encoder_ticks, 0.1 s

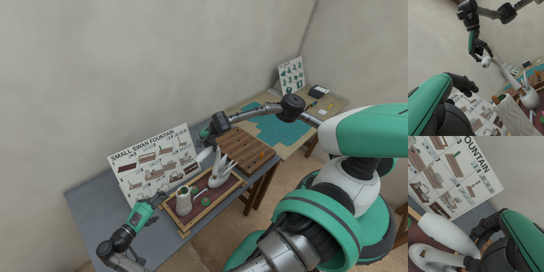R joints 103 -3 -88 74 68 -101 69, 486 92 261, -16 -27 -95, 99 -4 -15, 19, tips 16 29 124, 24 63 126, 6 62 125, -10 42 56, -21 40 52. L joints 36 65 -36 54 160 -94 -103, 454 399 159, 20 -74 -64, -17 62 -77, 83, tips 15 2 125, 24 -96 126, 7 -96 125, -10 -41 66, -22 -39 59. Torso joints 311. Base. Camera 81 559 889, 52 -53 -67, -69 -72 4
3219,2017,1042,2892,2818,900,2835,19,16,29,124,24,63,126,6,62,125,-10,42,56,-21,40,52,2454,2786,1636,2663,3865,981,875,83,15,2,125,24,-96,126,7,-96,125,-10,-41,66,-22,-39,59,311,0,0,2048

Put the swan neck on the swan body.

3218,2018,1041,2896,2817,900,2839,4,17,41,121,23,55,124,5,59,123,-11,42,56,-21,41,52,2453,2787,1637,2665,3866,981,875,83,15,2,125,24,-95,126,7,-96,125,-10,-41,66,-21,-39,59,311,0,0,2048
